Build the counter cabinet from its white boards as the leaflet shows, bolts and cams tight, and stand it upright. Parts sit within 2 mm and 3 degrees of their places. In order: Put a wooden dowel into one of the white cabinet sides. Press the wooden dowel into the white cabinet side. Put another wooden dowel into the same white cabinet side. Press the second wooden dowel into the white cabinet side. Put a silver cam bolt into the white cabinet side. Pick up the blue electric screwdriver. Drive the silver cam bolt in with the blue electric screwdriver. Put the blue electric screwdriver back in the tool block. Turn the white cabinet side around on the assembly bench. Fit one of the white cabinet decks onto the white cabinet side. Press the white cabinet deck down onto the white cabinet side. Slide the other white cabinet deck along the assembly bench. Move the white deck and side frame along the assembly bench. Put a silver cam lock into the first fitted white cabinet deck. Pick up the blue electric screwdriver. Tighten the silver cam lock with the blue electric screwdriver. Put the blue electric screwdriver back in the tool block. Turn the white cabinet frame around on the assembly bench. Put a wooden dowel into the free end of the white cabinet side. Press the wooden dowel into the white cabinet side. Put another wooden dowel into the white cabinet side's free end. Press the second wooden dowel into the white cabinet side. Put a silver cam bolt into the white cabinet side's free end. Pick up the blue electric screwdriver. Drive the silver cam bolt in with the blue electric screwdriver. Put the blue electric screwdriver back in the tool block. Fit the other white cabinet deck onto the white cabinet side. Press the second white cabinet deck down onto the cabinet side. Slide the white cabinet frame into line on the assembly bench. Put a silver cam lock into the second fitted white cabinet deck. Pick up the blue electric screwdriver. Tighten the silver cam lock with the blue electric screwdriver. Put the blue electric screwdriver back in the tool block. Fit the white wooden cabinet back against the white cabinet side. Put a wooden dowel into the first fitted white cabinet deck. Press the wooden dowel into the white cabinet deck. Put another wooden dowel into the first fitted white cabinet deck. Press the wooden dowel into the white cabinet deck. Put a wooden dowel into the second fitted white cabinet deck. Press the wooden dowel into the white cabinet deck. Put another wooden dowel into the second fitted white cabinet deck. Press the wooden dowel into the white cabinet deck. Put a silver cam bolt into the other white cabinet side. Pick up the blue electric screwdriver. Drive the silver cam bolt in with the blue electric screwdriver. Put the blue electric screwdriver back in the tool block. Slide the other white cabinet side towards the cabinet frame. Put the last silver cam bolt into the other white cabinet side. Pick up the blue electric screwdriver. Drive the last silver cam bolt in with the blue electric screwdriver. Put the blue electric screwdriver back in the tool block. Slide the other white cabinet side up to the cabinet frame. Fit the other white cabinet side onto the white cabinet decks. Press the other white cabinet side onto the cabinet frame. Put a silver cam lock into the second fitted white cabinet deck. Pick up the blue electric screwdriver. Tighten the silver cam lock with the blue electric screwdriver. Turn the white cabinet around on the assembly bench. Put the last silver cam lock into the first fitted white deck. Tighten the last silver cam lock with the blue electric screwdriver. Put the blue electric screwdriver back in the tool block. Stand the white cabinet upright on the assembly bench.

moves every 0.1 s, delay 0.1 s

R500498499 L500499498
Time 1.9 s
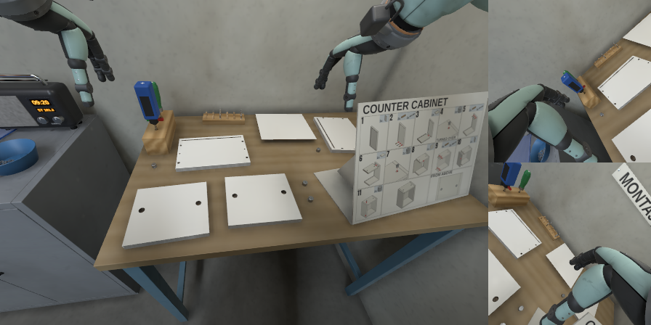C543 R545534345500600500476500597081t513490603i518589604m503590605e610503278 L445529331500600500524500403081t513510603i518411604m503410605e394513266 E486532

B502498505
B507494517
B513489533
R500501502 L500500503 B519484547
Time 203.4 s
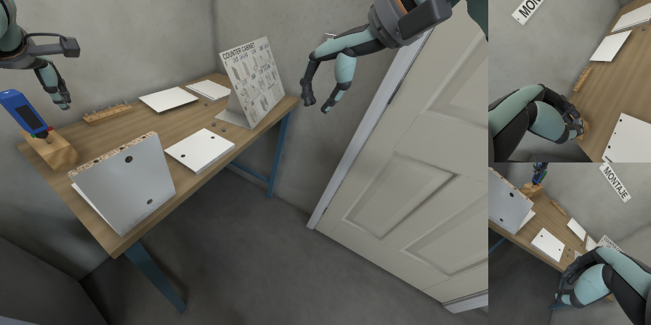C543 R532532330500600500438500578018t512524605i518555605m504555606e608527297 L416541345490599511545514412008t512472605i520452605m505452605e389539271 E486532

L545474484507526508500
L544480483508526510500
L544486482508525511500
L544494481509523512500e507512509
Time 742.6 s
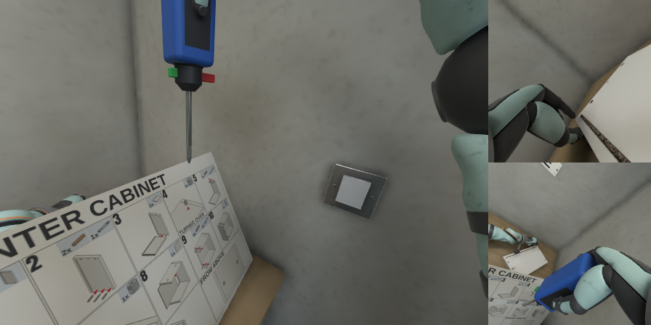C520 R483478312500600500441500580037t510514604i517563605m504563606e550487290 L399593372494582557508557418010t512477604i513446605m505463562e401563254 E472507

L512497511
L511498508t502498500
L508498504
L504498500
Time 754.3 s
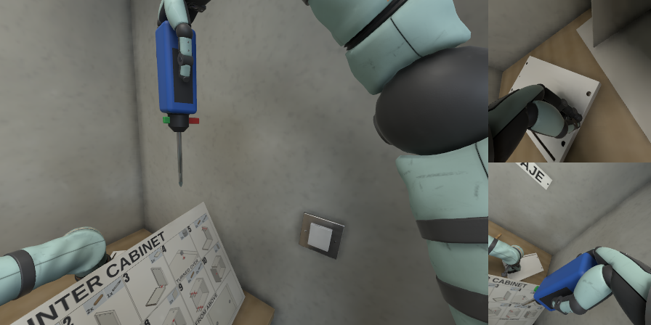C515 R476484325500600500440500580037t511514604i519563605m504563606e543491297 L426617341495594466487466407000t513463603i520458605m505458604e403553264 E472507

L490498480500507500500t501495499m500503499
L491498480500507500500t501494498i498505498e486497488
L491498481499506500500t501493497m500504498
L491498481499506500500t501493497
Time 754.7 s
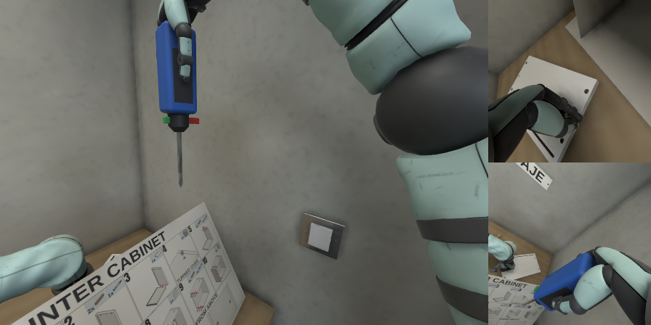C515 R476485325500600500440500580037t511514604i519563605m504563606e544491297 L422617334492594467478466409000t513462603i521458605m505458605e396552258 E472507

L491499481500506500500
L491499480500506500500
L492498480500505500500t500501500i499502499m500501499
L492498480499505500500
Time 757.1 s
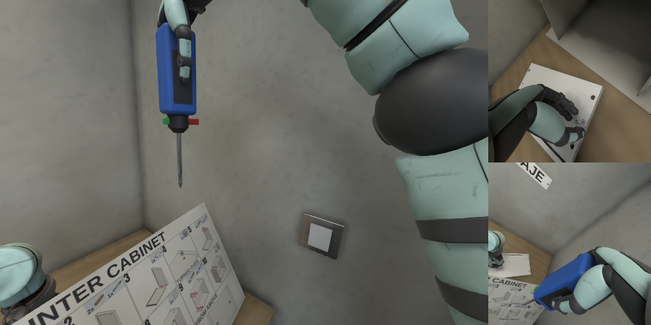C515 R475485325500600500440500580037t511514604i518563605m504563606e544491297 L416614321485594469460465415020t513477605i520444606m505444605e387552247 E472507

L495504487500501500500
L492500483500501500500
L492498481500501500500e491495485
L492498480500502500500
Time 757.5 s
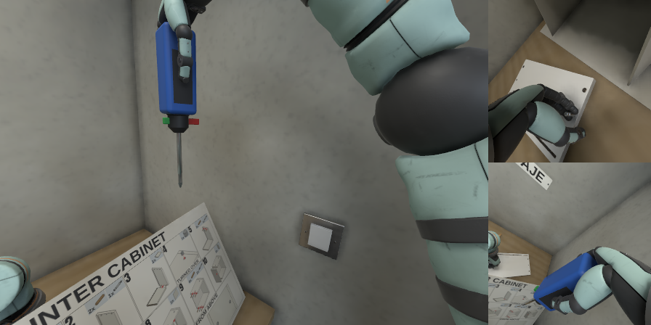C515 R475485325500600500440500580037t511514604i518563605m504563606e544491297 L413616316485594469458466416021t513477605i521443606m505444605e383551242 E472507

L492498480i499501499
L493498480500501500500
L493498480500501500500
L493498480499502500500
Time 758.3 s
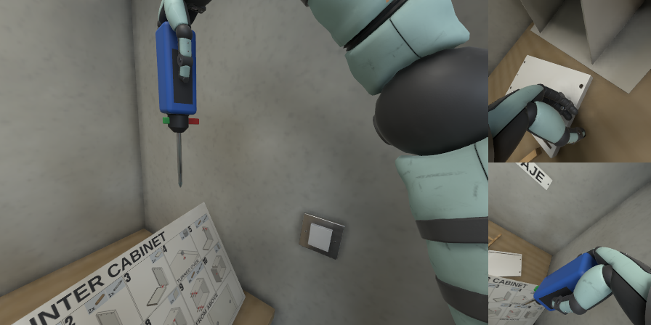C515 R475485325500600500440500580037t511514604i518563605m504563606e544491297 L406616299483594471454466418022t513477605i520444605m505443605e376549226 E472507

L494498480500502500500m500503500
L495498481499502500500
L496498484
L497498488500501500500m501503499
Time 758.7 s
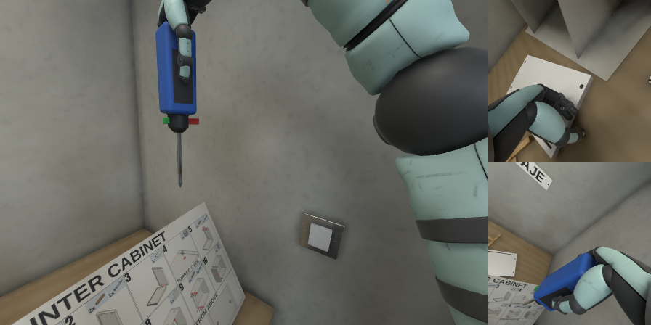C515 R475485325500600500440500580037t511514604i518563605m504563606e544491297 L403616292482594471452466419021t513477605i520444606m505443606e375548219 E472507

L499499493
hold
Li500500499
L501498499
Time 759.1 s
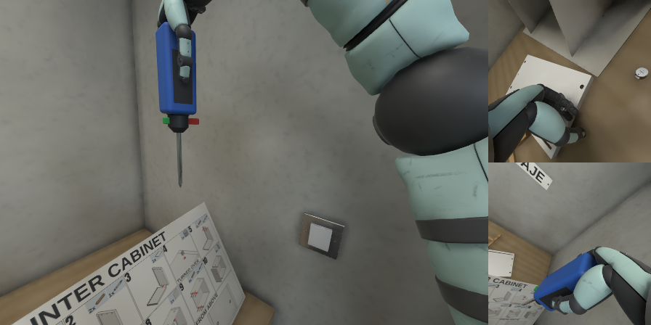C515 R475485325500600500440500580037t511514604i518563605m504563606e544491298 L402616289482594471451466420020t513477605i520445605m505444606e374548217 E472507

Lm501502499
L500498495i500499500
L498498491m500502499
L495498487m500502499
L494498484i500499500
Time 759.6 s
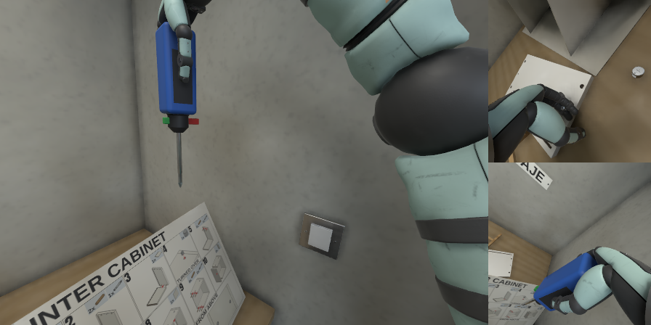C515 R475485325500600500440500580037t511514604i518563605m504563606e544491297 L401616287482594471451466420021t513477605i520444605m506444605e374547214 E472507

L495498483
L495498483
L496498483
L496498482
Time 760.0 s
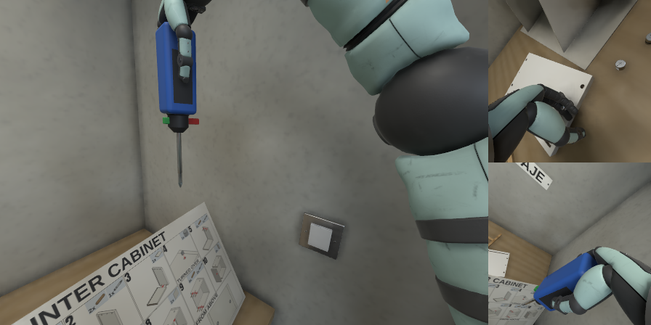C515 R475485325500600500440500580037t511514604i518563605m504563606e544491298 L398616280482594471451466420021t513477605i520444605m505444605e373546207 E472507

L496498482i499499501
L496498482
L495498483
L495498483i499500500
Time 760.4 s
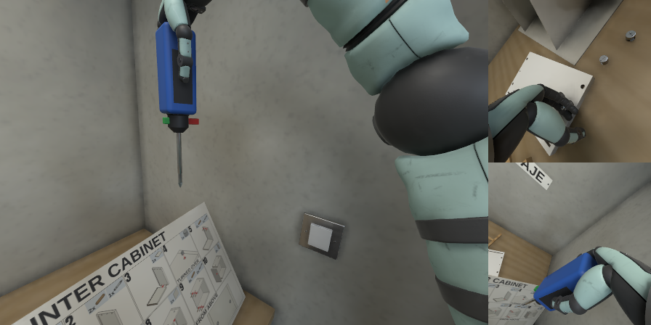C515 R475485325500600500440500580037t511514604i518563605m504563606e544491298 L396616273482594471451466420022t513477605i520443606m505444605e374544199 E472507

L495499483i499501500
Rt499516497i500494499 L494499483
L493498484
L493498484
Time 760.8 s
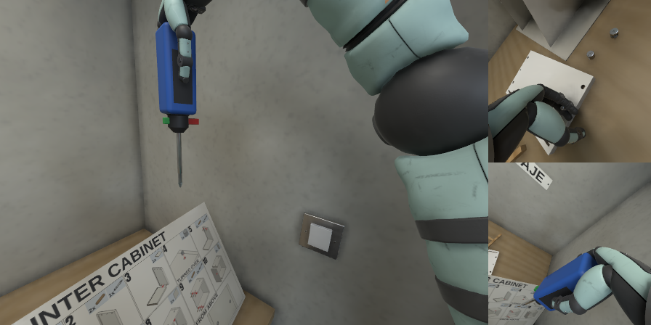C515 R475485325500600500440500580037t511514604i518563605m504563606e544491298 L393616266482594471451466420021t513477605i520444606m505444605e375543192 E472507

L493498484
L492498484i500501499
L491498485
L492498486m500503500
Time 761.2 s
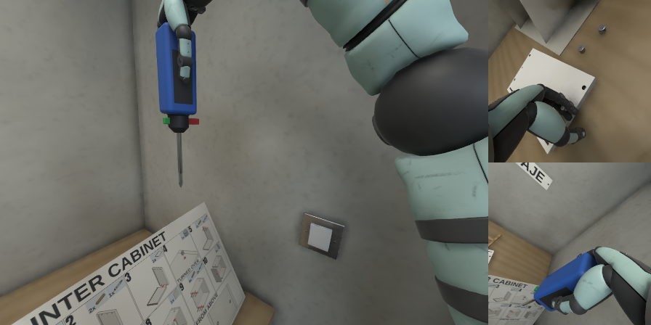C515 R475485325500600500440500580037t511514604i518563605m504563606e544491298 L389616259482594471451466420021t513477605i520444605m505444605e377541186 E472507

L493498488
L495498491i500499500
L498498494
hold
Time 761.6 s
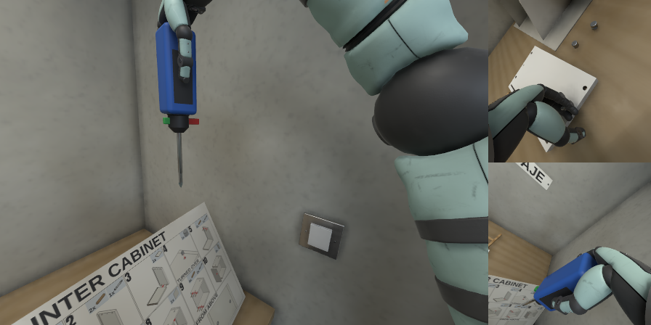C515 R475485325500600500440500580037t511514604i518563605m504563606e544491298 L386616255482594471451466420021t513477605i520445605m505444605e378539182 E472507

hold
Lm501502500
hold
Li499499501
L502498500m500501499
hold
Li499499500
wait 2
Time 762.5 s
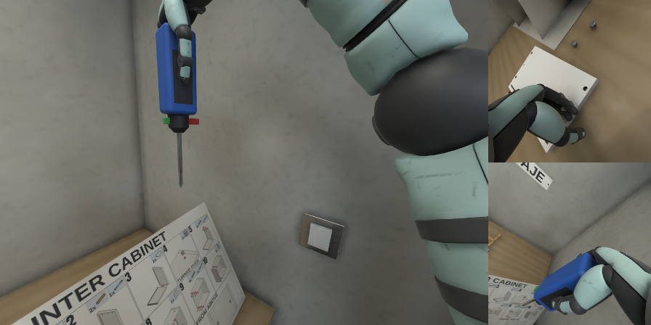C515 R475485326500600500440500580037t511514604i518563605m504563606e544491298 L386616255482594471451466420021t513477605i520444606m505444605e378539182 E472507

L502497503
L503496505
L504494507i500499500
L505492508
L506490509
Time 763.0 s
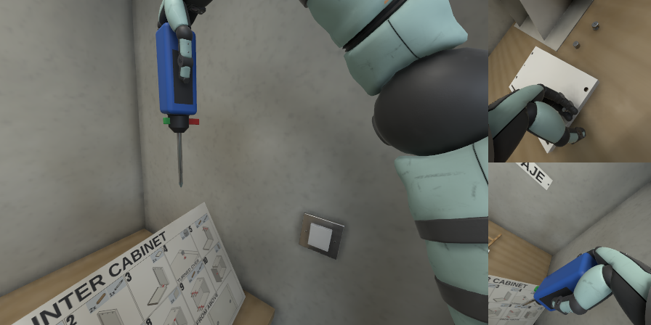C515 R475485326500600500440500580037t511514604i518563605m504563606e544491298 L387615257482594471451466420021t513477605i520443606m505445605e377540185 E472507

L506487509m501499500
L504481506i500501500
L503477503
L502479501
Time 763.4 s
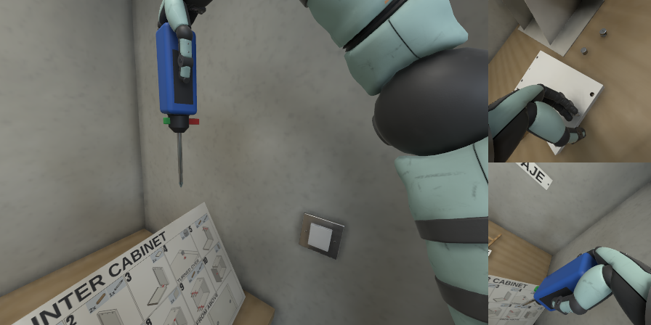C515 R475485326500600500440500580037t511514604i518563605m504563606e544491298 L388609260482594471451466420021t513477605i520443606m506444605e377539186 E472507

L502484501m499500500
L501491500
hold
hold
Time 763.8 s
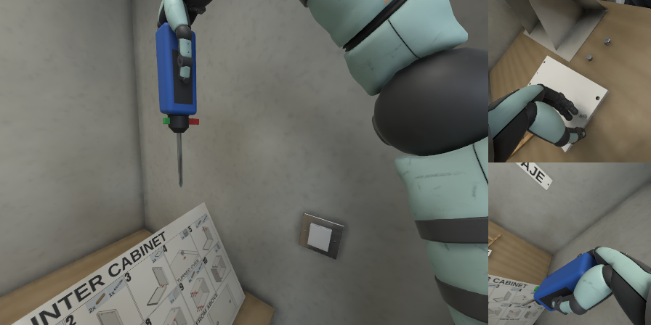C515 R475485325500600500440500580037t511514604i518563605m504563606e544491298 L388604261482594471451466420021t513477605i520444606m505444605e377538185 E472507

hold
E502501
E516506
E542515
E575527
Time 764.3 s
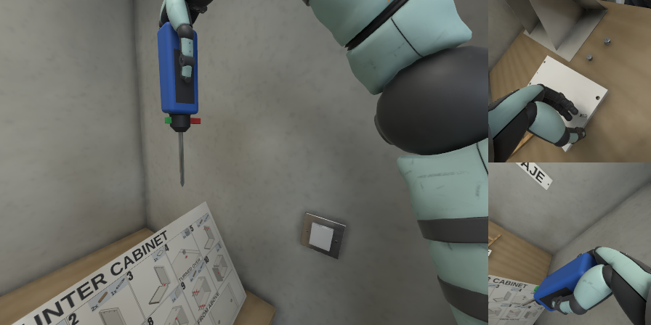C515 R479484326500600500442500582037t511514604i518563605m504563606e546491296 L389604265481594471448466421021t513477605i520444606m505444605e376538190 E474507

E607539
E630548
E643553
E643553
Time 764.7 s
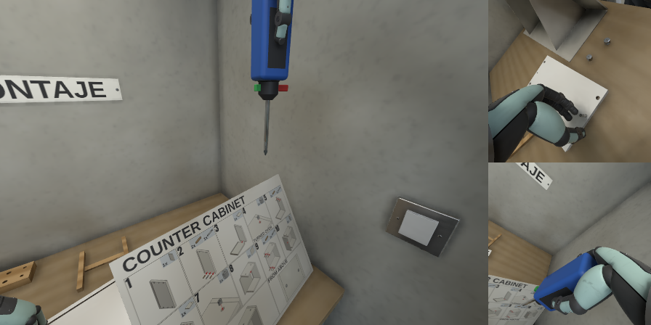C526 R523481327500600500484500599037t511514604i518563605m504563606e570487270 L416600311470594483419466452021t513477605i520444606m505444605e371534249 E501517

E632549
E609541
E577529
E543516
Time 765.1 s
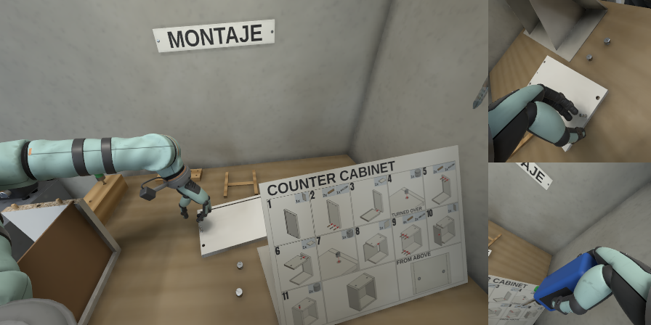C536 R570478303500600500538500592037t511514604i518563605m504563606e581484230 L471597345466594501406466502021t513477605i520444606m505444605e400531316 E533529

hold
hold
hold
hold
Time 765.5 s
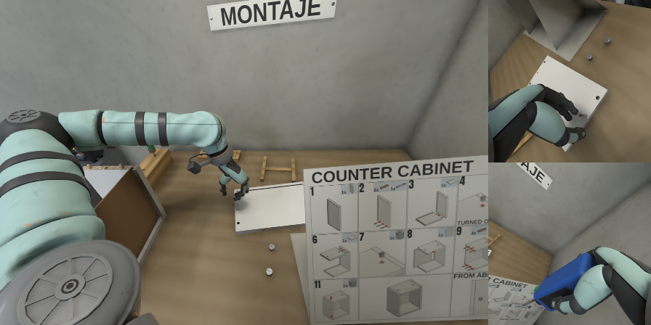C538 R577477295500600500547500588037t511514604i518563605m504563606e580484222 L482596348466594504407466511021t513477605i520444606m505444605e409531326 E538531

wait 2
Li500499500
Lt500506501i500492501m500505497
Lt499517502i497481502m499515484
Lt500527500i497473500m499518470
Lt500528498i494475497m500513466
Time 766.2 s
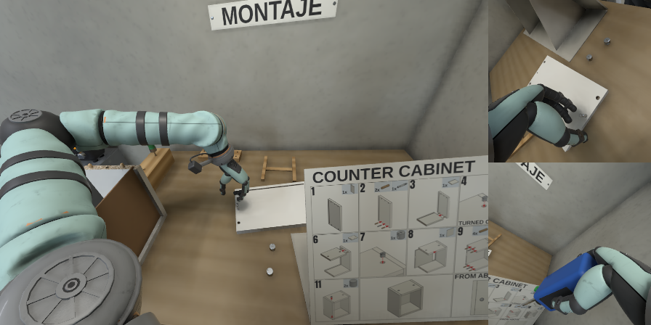C538 R577477295500600500547500588037t511514604i518563605m504563606e580483222 L482596348466594504407466511036t512491607i518427608m504458590e409531326 E538531

Li495484496m501505473
Lm501501486
Li498497499m501501493
hold
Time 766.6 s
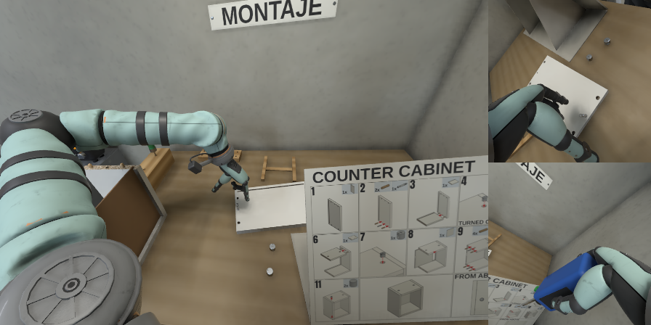C538 R577477295500600500547500588037t511514604i518563605m504563606e580483222 L482596348466594504407466511060t513510603i513412604m505463564e409531326 E538531

hold
L499495501502494499500t500492501i500504501
L498492506503487498500t500486501i500510501
L496492513505480497500t500485501i500510501
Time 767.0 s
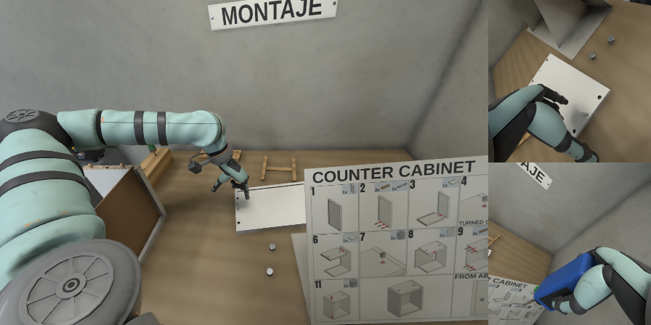C538 R577477295500600500547500588037t511514604i518563605m504563606e580483222 L482595349467594503406467501052t513504604i513416605m506464562e408530325 E538531

L494493521506475497500t500488500i500512500
L492494527506473497500t500488500i500512500
L491495530507473497500t500486500i500513500
L491497532507473496500t500487500i500513500
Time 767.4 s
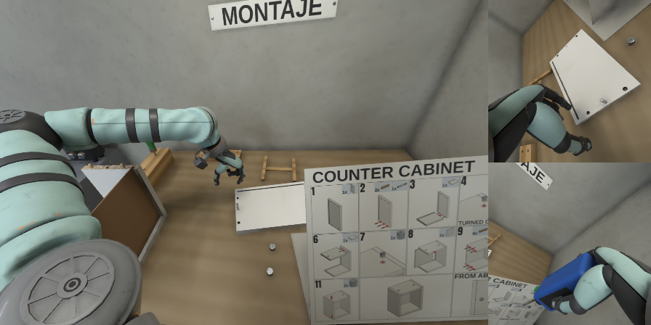C538 R577477295500600500547500588037t511514604i518563605m504563606e580484222 L479593361471596499412473462029t513488605i513431605m506464562e406529323 E538531

L490497534507473496500t500490500i500512500
L490498534507473497500t500492500i500511500
L490498535507473497500t500499499i500504499
L490499536507473497500t500501500i500501500
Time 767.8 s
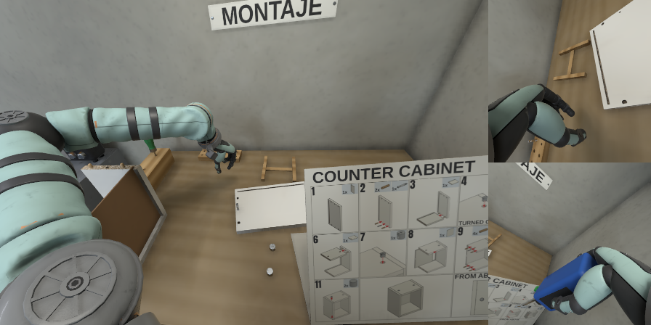C538 R577477295500600500547500588037t511514604i518563605m504563606e580484222 L475593377477597497434483427012t513478605i513443605m506464562e407530324 E538531

L489500536508473497500t500501500i500501500
L489500536508473497500t500496499i500505499e512504511
L489500536507473497500t500499500i500501500e514504512
L490500535507473497500t500498500i500501500
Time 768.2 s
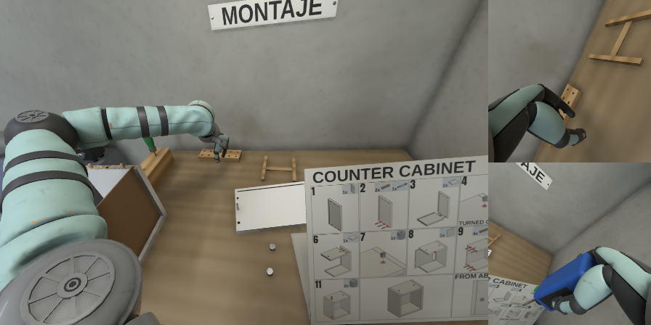C538 R577477295500600500547500588037t511514604i518563605m504563606e580483222 L470594393483599499468493405010t513477604i513446605m506464562e411532328 E538531

L490502535508473497500t500496499i500503499m500500499
L490502535508473497500t500501500i500499500m500499500
L490503534507473497500t500497499i500503499
Rt501516497m499487496 L491504532507473497500t500500501i500498501
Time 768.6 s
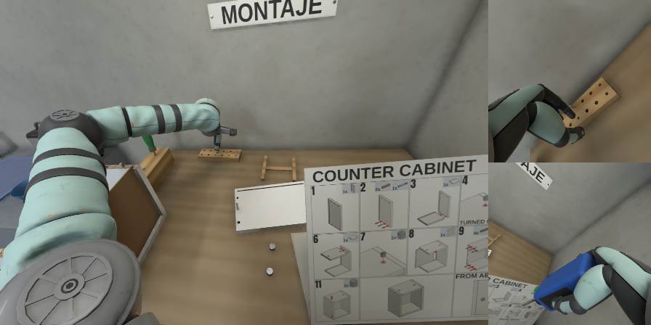C538 R577477295500600500547500588037t511514604i518563605m504563606e580483222 L466595409488599502509503400010t513477604i513446604m506463562e419536334 E538531

L491505531507473497500t500499500i500500501
L492507528507473497500t501495499i501504499m500500499
L493508524507474498500t500500501i499500500m499500500
L494508516506478498500
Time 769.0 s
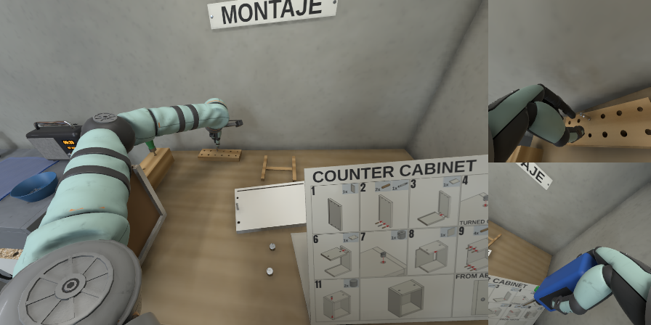C538 R577477295500600500547500588037t511513604i518563605m502563606e580483221 L462599422491599508547511413005t513473604i513448604m505463562e431541340 E538531

L497507508505484498500i499497501m500500501
L499504502503491499500t500501500
hold
L500498498
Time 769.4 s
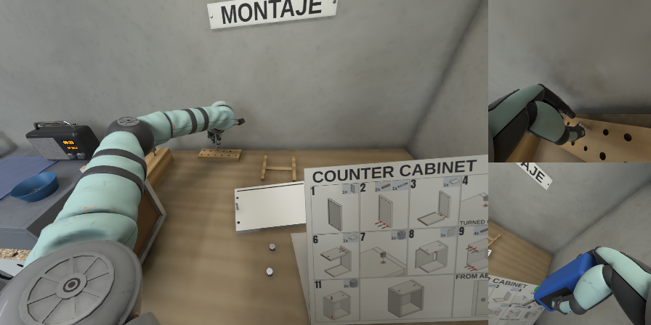C538 R577477295500600500547500588037t511513604i518563605m502563606e580483221 L461601425492599511561513422009t513476605i513445605m505463562e435544342 E538531

hold
L501499499
L500505500
Rt499516497m501488496 L499510500
